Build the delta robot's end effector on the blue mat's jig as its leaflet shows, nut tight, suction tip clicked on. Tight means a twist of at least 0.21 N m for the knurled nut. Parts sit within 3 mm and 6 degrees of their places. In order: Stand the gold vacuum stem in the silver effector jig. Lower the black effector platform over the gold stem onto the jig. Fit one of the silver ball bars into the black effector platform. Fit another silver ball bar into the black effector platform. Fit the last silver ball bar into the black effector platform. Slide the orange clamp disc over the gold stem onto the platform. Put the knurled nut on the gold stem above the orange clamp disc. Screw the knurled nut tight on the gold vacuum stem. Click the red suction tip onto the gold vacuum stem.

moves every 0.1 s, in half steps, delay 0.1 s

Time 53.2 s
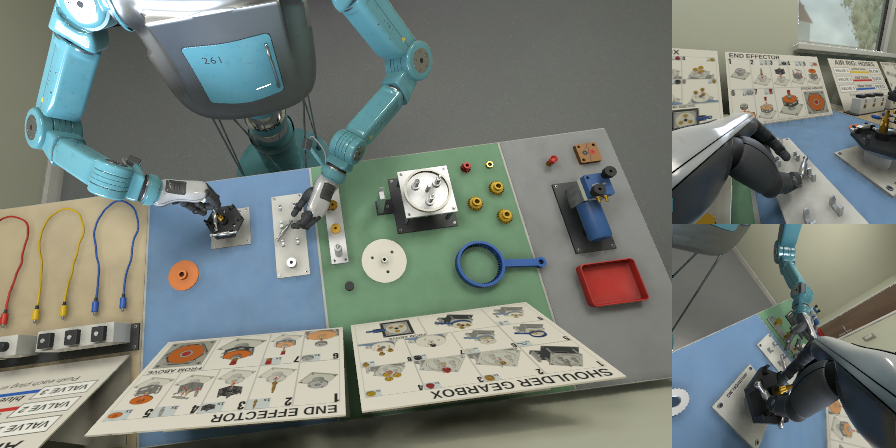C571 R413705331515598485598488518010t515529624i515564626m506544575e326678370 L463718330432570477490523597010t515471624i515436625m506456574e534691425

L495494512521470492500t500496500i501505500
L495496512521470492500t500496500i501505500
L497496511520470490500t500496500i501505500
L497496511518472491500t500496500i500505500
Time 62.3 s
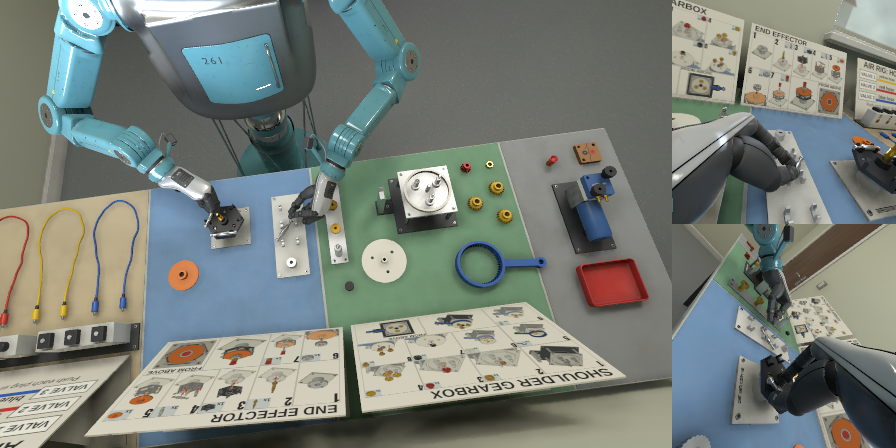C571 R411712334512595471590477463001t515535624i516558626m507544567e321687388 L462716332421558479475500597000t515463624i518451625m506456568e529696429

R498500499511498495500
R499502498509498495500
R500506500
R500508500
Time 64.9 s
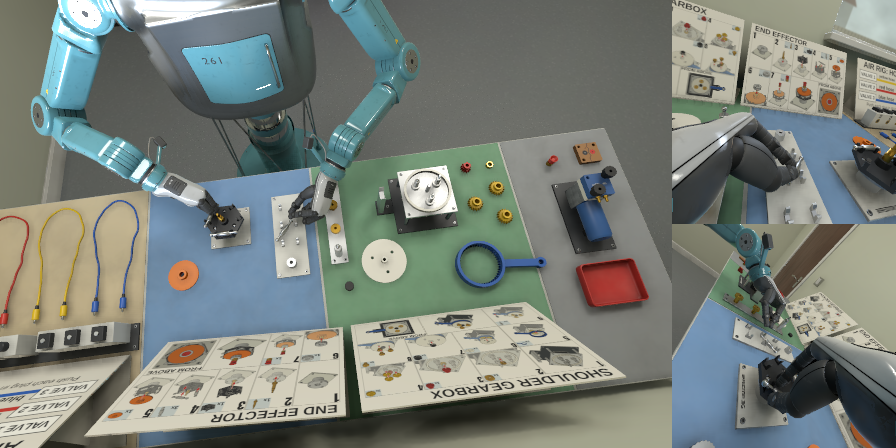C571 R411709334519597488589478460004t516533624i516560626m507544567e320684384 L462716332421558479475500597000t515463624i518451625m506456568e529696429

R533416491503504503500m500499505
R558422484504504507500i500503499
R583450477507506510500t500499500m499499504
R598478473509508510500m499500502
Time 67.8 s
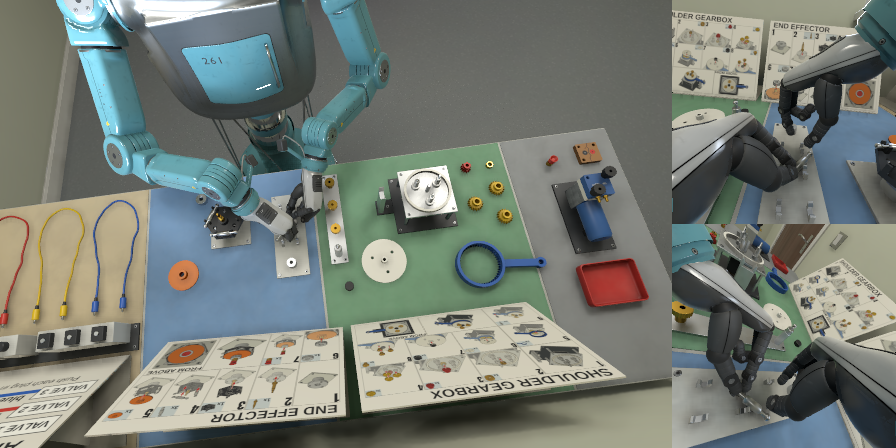C571 R457714321500600500585500447009t515529624i515565625m506543574e371684359 L460720332438571465450500587000t515463624i519451625m506456568e510706433

R482532511 L498510499
R488536508 L498516501
R495534504 L500518500
R498530501t500503500i500498500 L500516500
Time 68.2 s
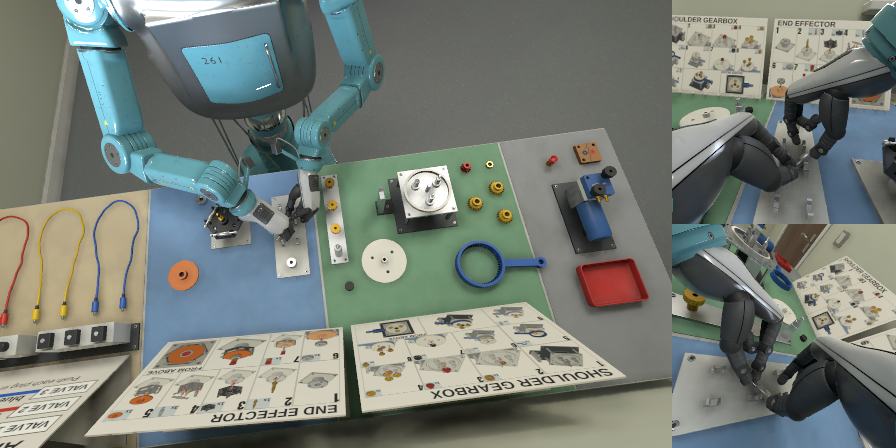C571 R454720323500600500585500448009t515529624i515565625m506543574e368687362 L459722332442573463447500585000t515463624i519451625m506456568e507707433

R500520500t500505500i500496500 L500510500
hold
Rt499505500i500496500 Li500500499
Rt500505500i501496500
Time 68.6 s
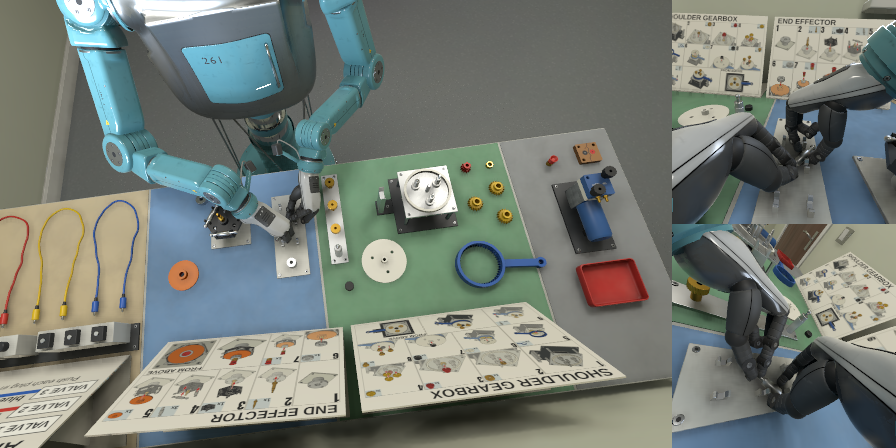C571 R454724323500600500585500448005t515532625i516562625m506543574e367688363 L459724332442573463447501585000t515463624i519451625m506456568e507707434

Rt500505500i501496500
Ri500496500
Rt500504499i500498500 Lt501494498i500501499
Rt500508497i500495498m500500498 Lt501492498i500503498m500500499
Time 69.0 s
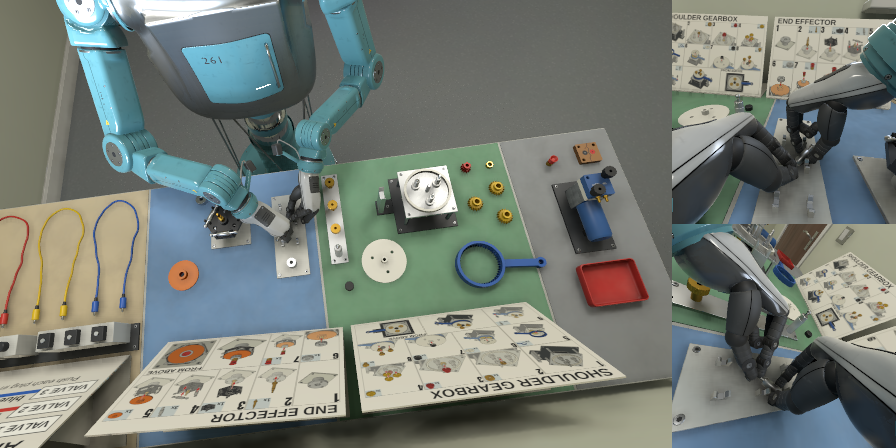C571 R454724323500600500585500448001t515535625i516558626m506543574e367688363 L459724332442573463447501585000t515463624i519452625m506456568e507707434

Rt501510496i501493497m500500497 Li500504498m500500498
Rt501509497 Lt501492498
Rt501510498i501492498m500500497 L500498500t501491498
R499500498m500500497 L501492502i500504498
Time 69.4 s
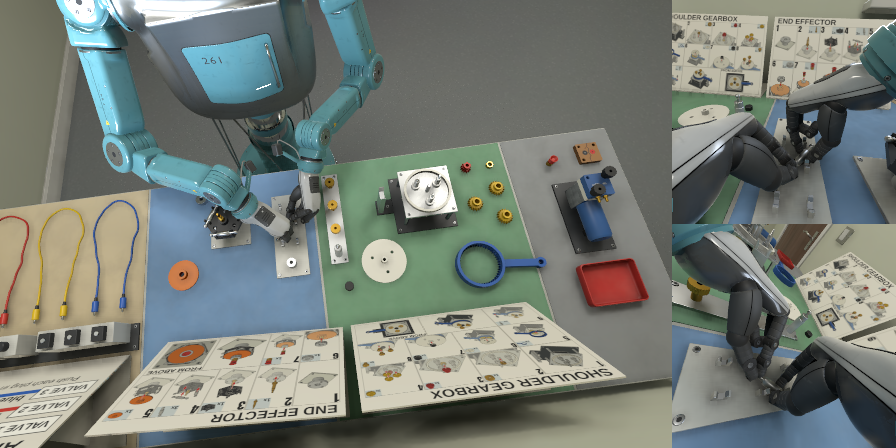C571 R454724323500600500585500448000t515536624i516558625m506543572e367688363 L459724332442573463447501585000t515462624i518452624m506456567e507707434

R499490498m500500497 L504482507m500499499
R500478500 L508472512t501490498
R500468500m500500497 L508468514t501491498i500503499
R500470500 L508472514
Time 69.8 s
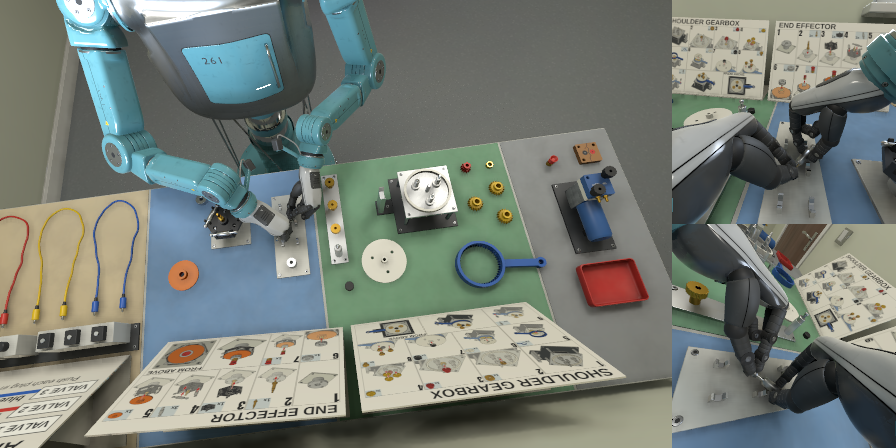C571 R454721323500600500585500448000t515537625i516559626m506544569e367688362 L460719333442573463447500585000t514462625i518453624m506455566e508707434

R499480498 L507482509t501493499i499501500m500501502
R502492499i502491497m500500497 L503494503t501494499m500501504
Lt501493498i500503499m500501504
Lm500500502
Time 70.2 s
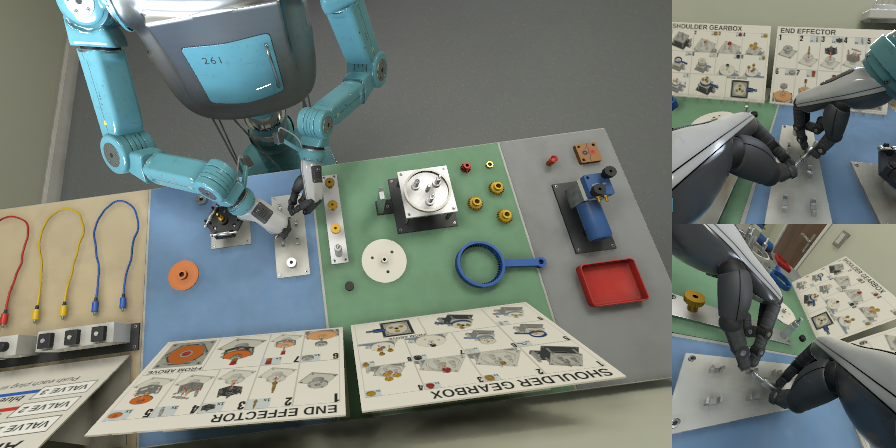C571 R454718323500600500585500448000t515537625i516558626m506544565e368686361 L461716335442573463447500585000t514460625i517449626m506456568e510706435

Rm500501498 Lt501495498
Li501504499m500500499
R498500501500498500500 L498498501t501496499
R494496502501494502500 L493494506499496502500t501502499i500497500m500500501
R488494503501486504500 L484488511497492505500t501512500i499487501m500500504
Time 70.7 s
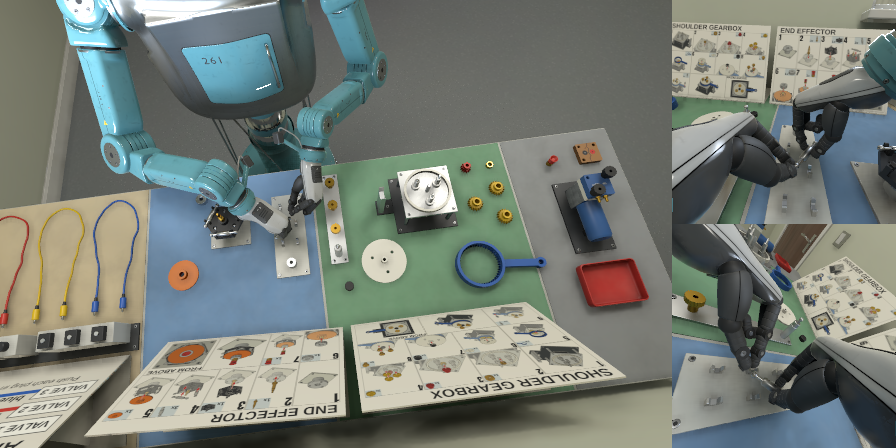C571 R454718323500600500586500448000t515536625i517558626m506545563e368686361 L461716335442573463447500585000t514459624i517449626m506456569e509706435

R483490507501478504500 L474482518494486508500t501517500i498482501m500500505
R477486508502470506500 L467476524490480509500i499482499e445514532
R473482507502466508500 L460472528489476511500i499489499e441512535
R472484510502462508500 L458468528489476511500e451508526
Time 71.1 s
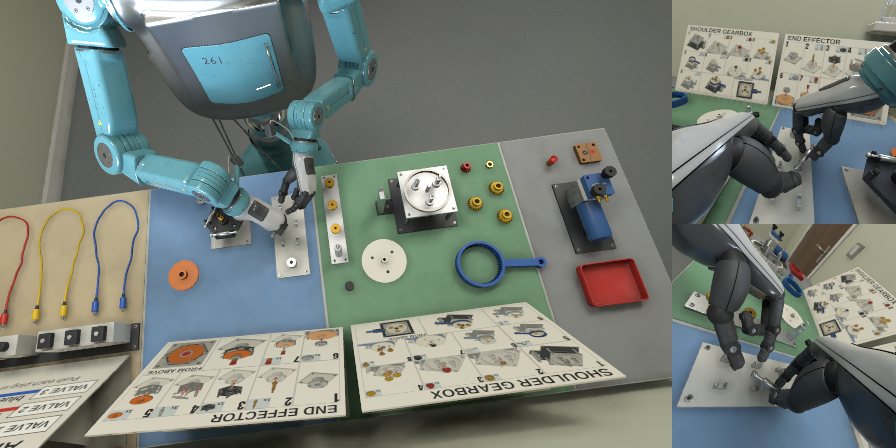C571 R450716324497600500592503461000t515536625i517558626m507545563e365684359 L457712338442568455439501579014t515474624i516434626m506456573e502708439

R469484509502462508500 L462470527491478511500e463504516
R470484510503462510500 L467476524493480510500e474502511
R469482509503462510500 L475480515494486508500e483500505
R470482510503460510500 L484488511495492505500e490500501
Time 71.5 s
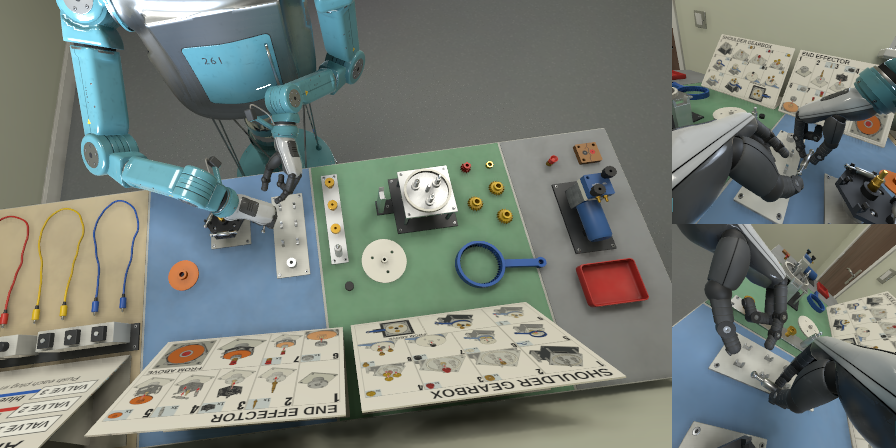C571 R444713326491600500599509488000t515536625i517558626m507545563e361679356 L449706343446560441427501568019t515477624i515429626m506456574e493710444

R470482510502460508500 Le496500501
R472482510502462508500
R470482510503462510500 L500500500500500500500
R470484510503462510500 L500500500
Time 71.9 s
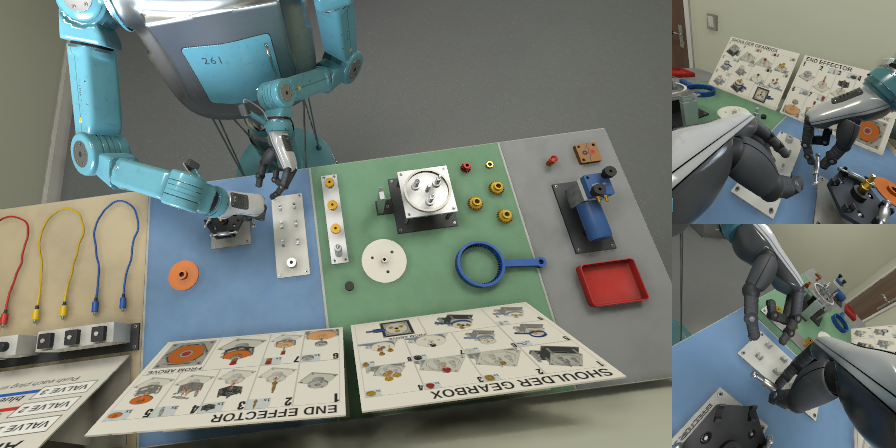C571 R437709328486599497598515516000t515536625i517558626m507545563e360675353 L447704344447557438424500565019t515477624i515429626m506456574e492710444

R470484510503462510500
R472484510503462510500
R474486509502466508500
R479490508502472506500
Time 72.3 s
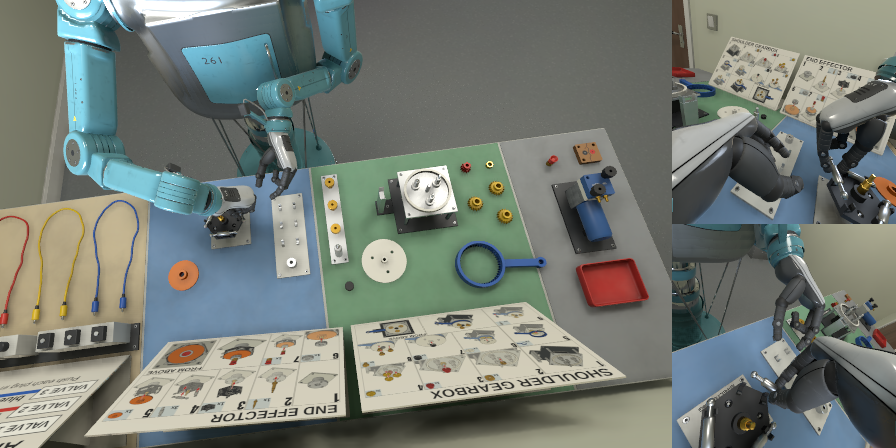C571 R431705330480598494588521543000t515536625i517558626m507545563e360671350 L447704344447557438424500565019t515477624i515429626m506456574e492710444

R487508506501482504500
R494522502 Lt500499500
R498518501501498502500
hold
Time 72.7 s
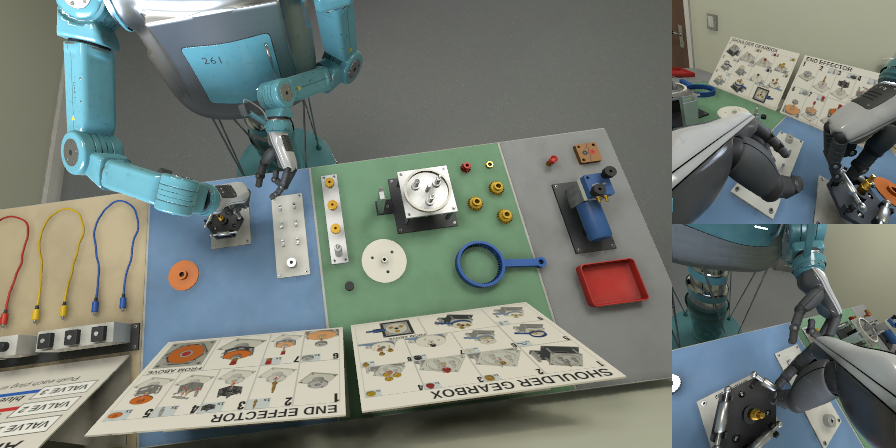C571 R428706331479597492580522555000t515536625i517558626m507545563e359670350 L447704344447557438424500565019t515477624i515429626m506456574e492710444

hold
R500502500
R500508500
R500516500502500499500
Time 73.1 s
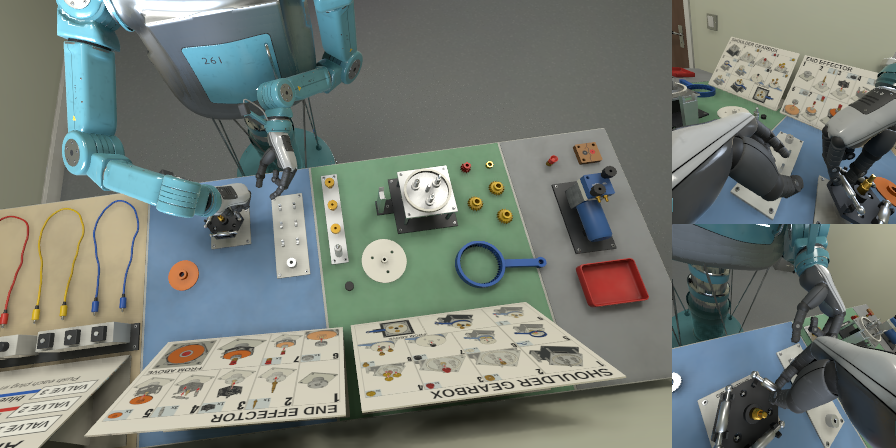C571 R427707331478597492580523555000t515536625i517558626m507545563e360670350 L447704344447557438424500565018t515476624i515429626m506456574e492710444

R500518500
R500516500
R502514499
R502512499t502509497
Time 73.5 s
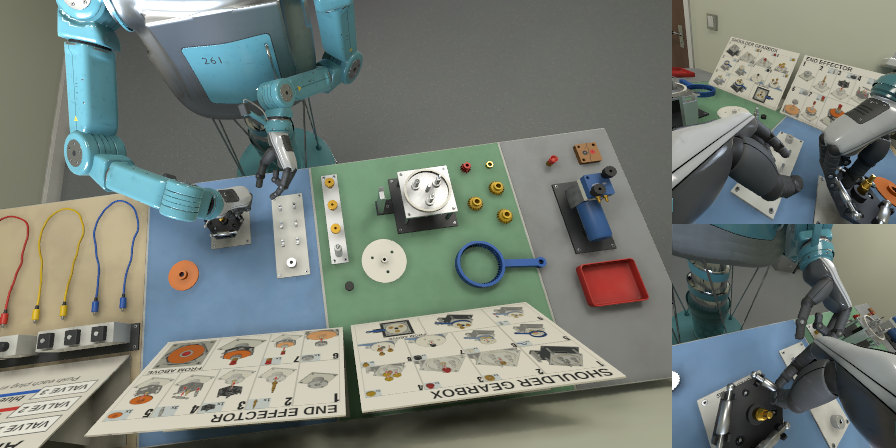C571 R427711331478597492580522555000t515536625i517558626m507545563e360672351 L447704344447557438424500565018t515476624i515429626m506456574e492710444

R500508500
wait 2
R500500500t501507498i500494498
Rt500502499i500498499
Rt500499500i500501500
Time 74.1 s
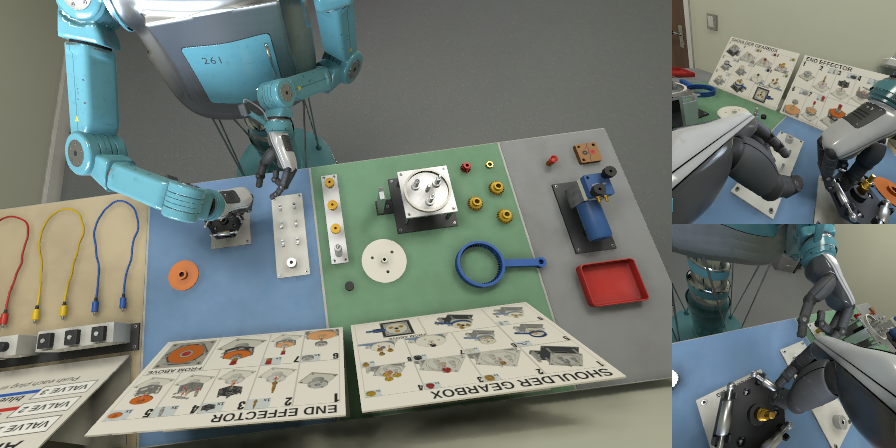C571 R428712331478597492580522556000t515536625i516558626m507545563e360672351 L447704344447557438424500565018t515476624i515429626m506456574e492710444

R500496500t500499500i500501500
R504482501t500498500i500502500
R506462500500502500500t501500500i500501500
R502436499501508496500t500496500i499503500m500500502
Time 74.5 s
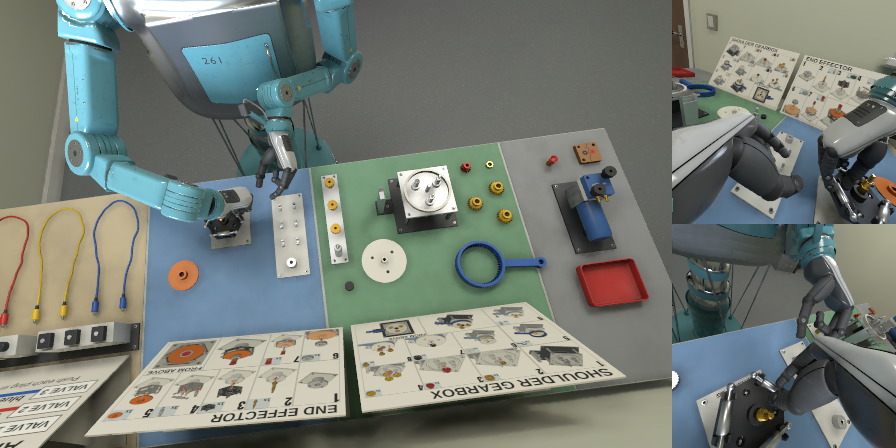C571 R428711331478597492580522555002t515535625i516560626m507545563e360672351 L447704344447557438424500565018t515476624i515429626m506456574e492710444

R493418496504516493500t500492500i499508500m500500504
R484412488506524490500t499487500i499512500m500499504
R479416485507530488500i500509500m500499507
R477444486508534485500i500505500m500500504e457486502
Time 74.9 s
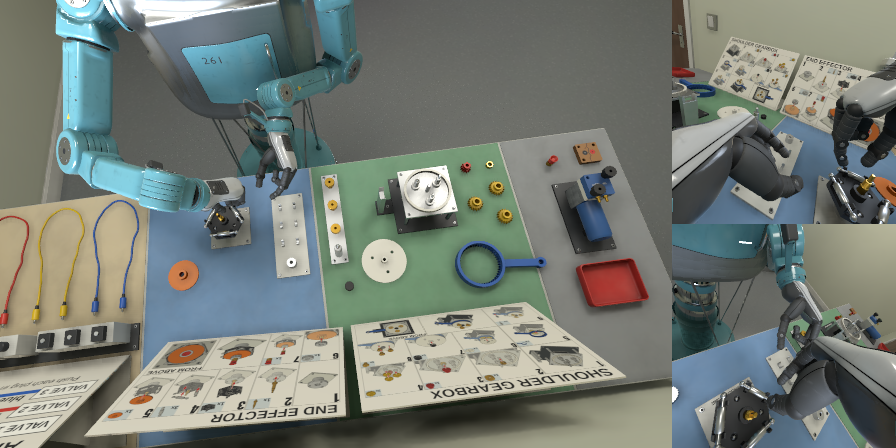C571 R427695330482598496587517547013t515527625i515567626m507544566e358667349 L447704344447557438424500565018t515476624i515429626m506456574e492710444

R475474484508536485500t501498500m500500506
R475492484508536485500
R477498484508534483500m500500502
R475502484508534483500m500500502
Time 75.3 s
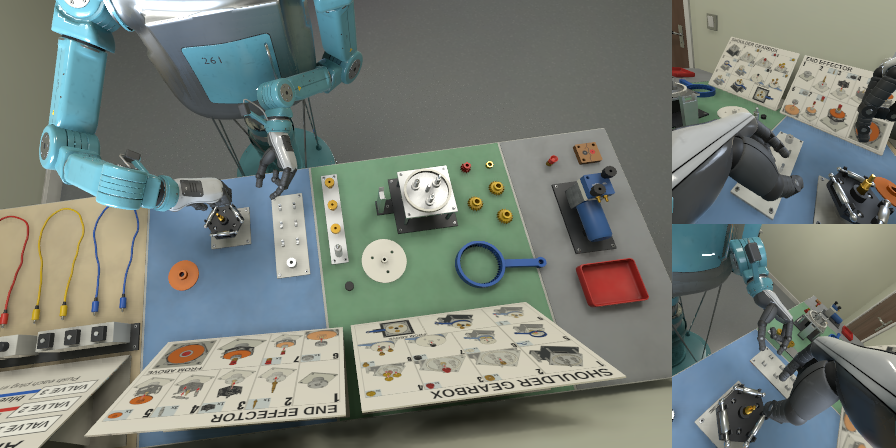C571 R422687327493600505597505524021t515521625i515572626m507544573e348667350 L447704344447557438424500565018t515476624i515429626m506456574e492710444

R475502484508536485500
R475502484508536485500
R475502486508534483500
R475502486508534483500
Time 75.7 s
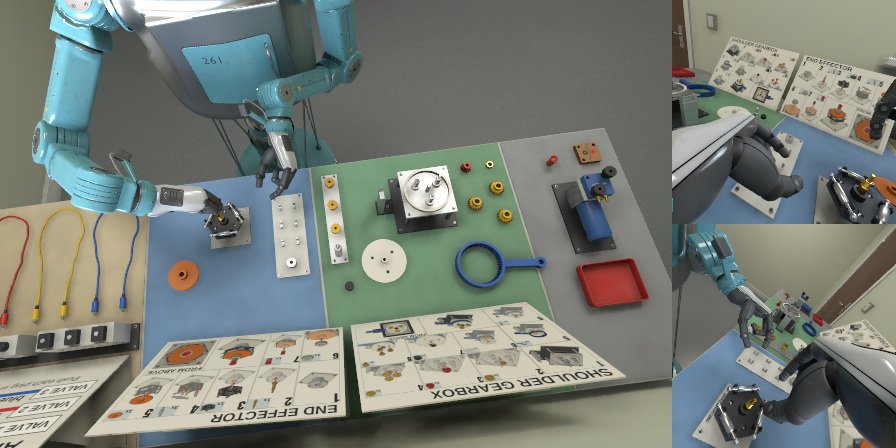C571 R418687324507599511600494499021t515521625i515572626m507544574e339670356 L447704344447557438424500565018t515476624i515429626m506456574e492710444

R475500486508536483500
R475500486508536485500
R475502486508536485500
R475502486508536483500
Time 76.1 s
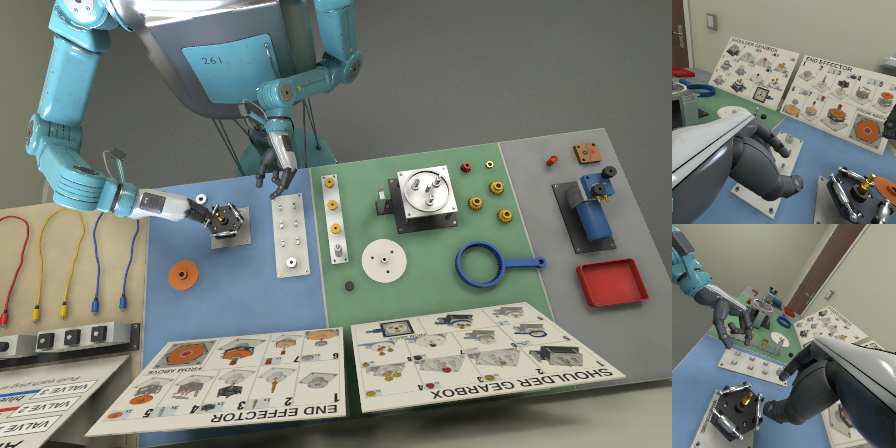C571 R413687321521597513595483473021t515521625i515572626m507544575e331674363 L447704344447557438424500565018t515476624i515429626m506456574e492710444

R475502486508534483500
R475502486508534485500
R475502486508536485500
R478500487508536483500
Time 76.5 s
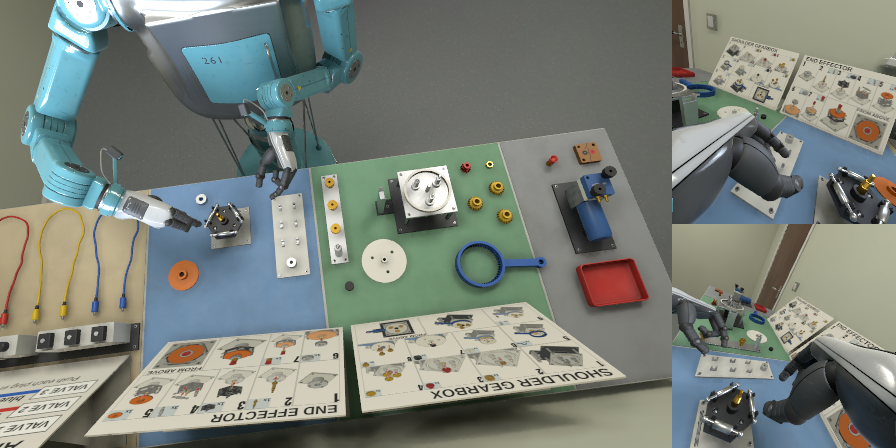C571 R409688318536593512582475449021t515521625i515572626m507544575e324676370 L447704344447557438424500565018t515476624i515429626m506456574e492710444

R476500488506534484500
R476502488506534486500
R476502488508536485500
R478502487508536485500
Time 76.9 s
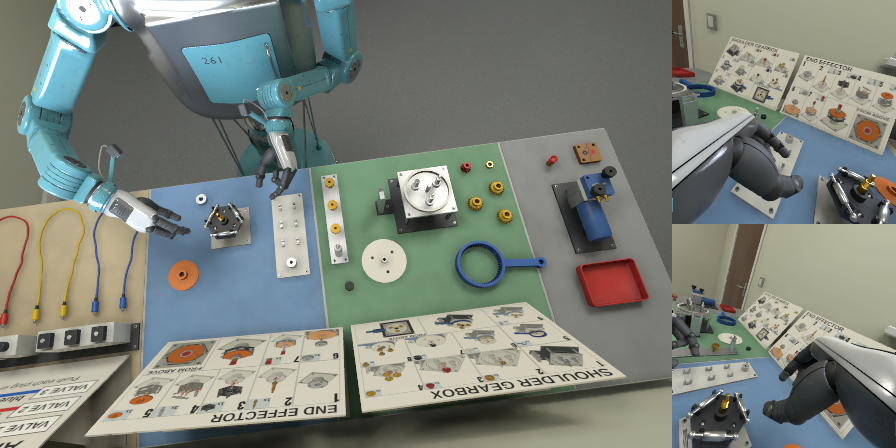C571 R404687316548587506563470428021t515521625i515572626m507544575e318678378 L447704344447557438424500565018t515476624i515429626m506456574e492710444

R478502487508536483500
R478502489508534483500
R476504490508534485500
R476506488508536485500
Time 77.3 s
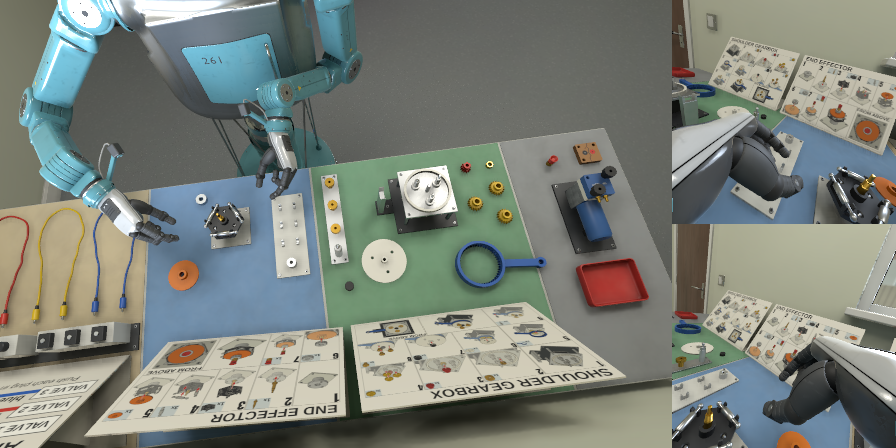C571 R400688313559581497539469413021t515521625i515572626m507544575e315680386 L447704344447557438424500565018t515476624i515429626m506456574e492710444

R478508487508536485500
R478514489508536485500
R478518489506536486500
R478524489506536484500
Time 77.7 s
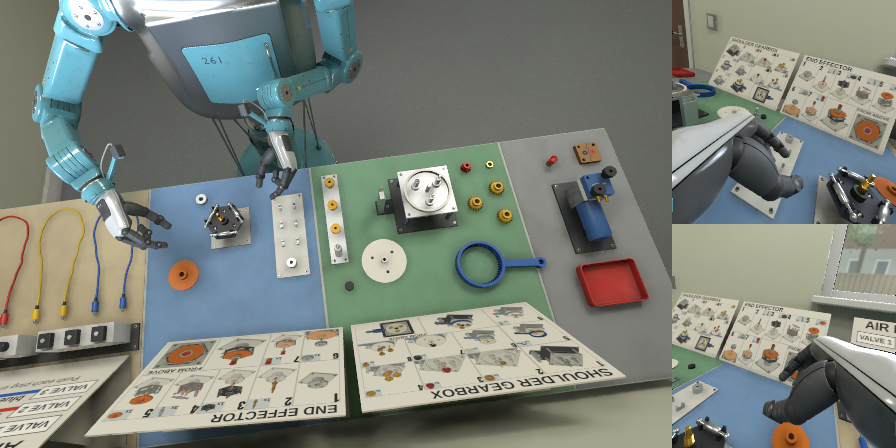C571 R395689310565575486512472405021t516521625i515572626m507544575e317685392 L447704344447557438424500565018t515476624i515429626m506456574e492710444

R478528489508536483500
R478532489508536485500
R480534489508536485500
R480536489508536485500
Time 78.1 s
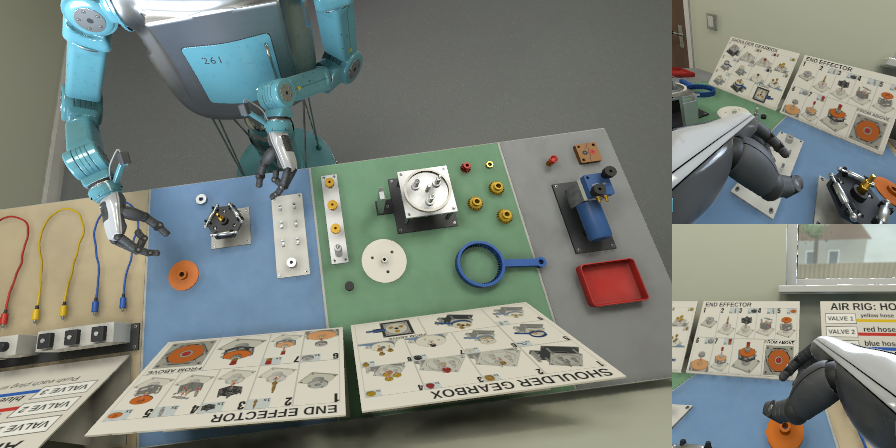C571 R390694307568568472484477404021t516521625i515572626m507544575e325695401 L447704344447557438424500565018t515476624i515429626m506456574e492710444

R480536489508536485500
R478536489508536485500
R480536489506536486500
R480536489506536486500
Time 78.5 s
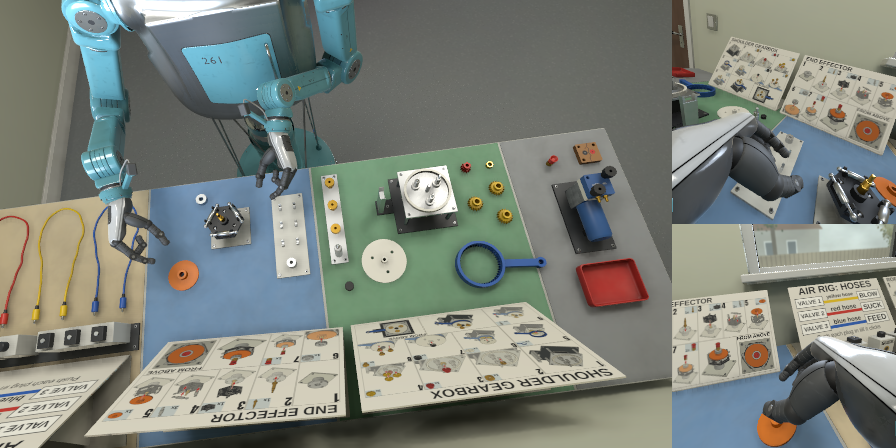C571 R386701304567562459457487411021t516521625i515572626m507544575e337703408 L447704344447557438424500565018t515476624i515429626m506456574e492710444

R480536489508534485500
R483536490507530488500e554516514
R487538491506526490500e530508510
R492536494504516493500e502500508
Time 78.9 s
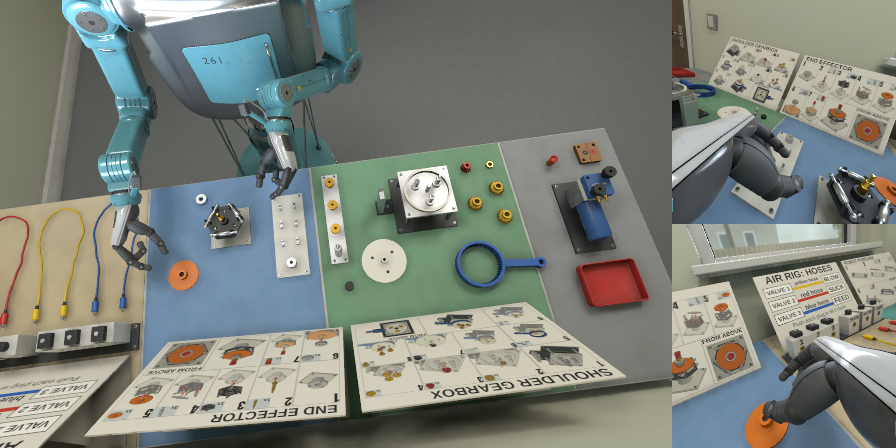C571 R382709301561558447436497423021t516521625i515572626m507544575e351708413 L447704344447557438424500565018t515476624i515429626m506456574e492710444

R498532499501506498500e485496504
R500522500e484498502
Re494500502
R500500500
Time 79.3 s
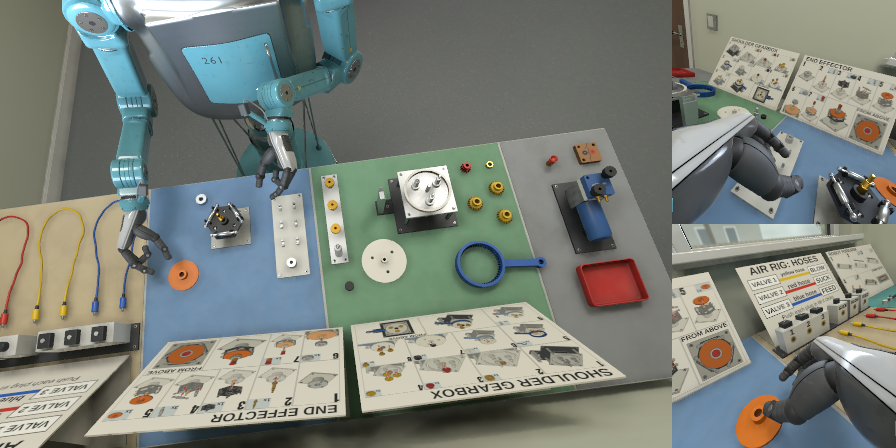C571 R381715301559557443431500428021t516521625i515572626m507544575e350708414 L447704344447557438424500565018t515476624i515429626m506456574e492710444

hold
hold
R513504496
R526510491
R536518488e519502484
